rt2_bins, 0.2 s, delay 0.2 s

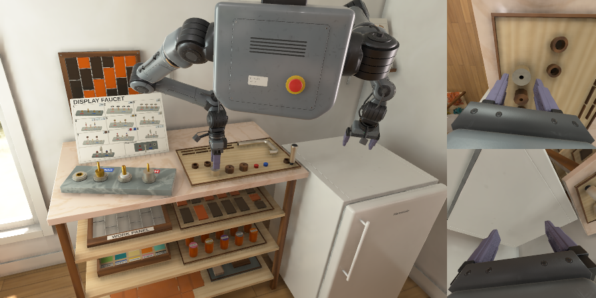R 389 -359 188, 47 0 -88, 0 100 0, 94. L 255 228 68, -1 0 -100, 92 39 -1, 53. Base. Camera -861 -42 766, 86 18 -48, 23 -97 4

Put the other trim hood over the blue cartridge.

0 128 128 128 128 128 128 0 128 128 124 128 128 128 110 128 128 128
